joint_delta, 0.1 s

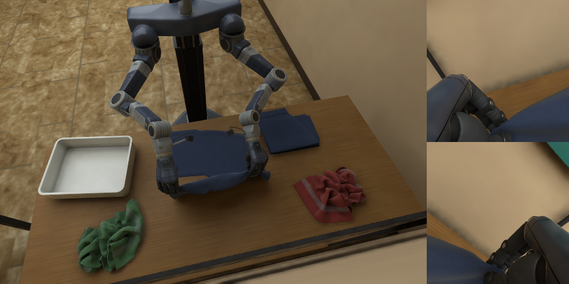R joints 24 82 -65 59 38 -56 32, 766 -175 236, 37 -4 -93, 93 5 37, 0, tips 16 35 125, 22 49 125, 5 49 126, -12 47 122, -28 49 109. L joints 32 74 -79 73 28 -50 71, 729 147 157, 41 -21 -89, -90 -23 -36, 0, tips 15 -32 123, 21 -47 125, 4 -47 125, -12 -47 121, -27 -49 110. Torso joints 530. Base. Camera 1074 -77 1079, -50 9 -86, 20 98 -1

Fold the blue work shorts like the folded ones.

R481506505457506520483500t503539480i497478489m500488493l500500500 L483508503463511517489500t504466484i498519490m501509495r500500500l500499500 B488500499
